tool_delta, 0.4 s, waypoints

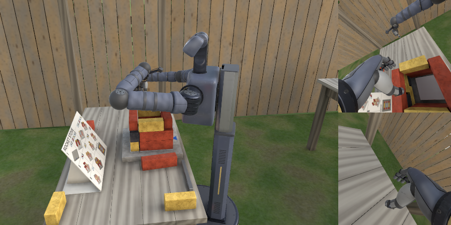R -291 842 2077, 0 100 0, -61 0 79, 72, tips 15 3 124, 21 90 125, 4 90 125, -12 91 122, -28 92 108. L -155 610 1544, 3 100 3, 41 1 -91, 72, tips 15 -3 125, 21 -90 126, 4 -90 125, -13 -91 121, -27 -91 109. Base. Camera 951, 0 43 90, 100 0 0

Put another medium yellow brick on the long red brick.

R500500500500500500501t500500500i500500500m500500500r500499500l500500500 L399602457502504454501t500500500i500500500m500500500r500500500l500499500 B500500500
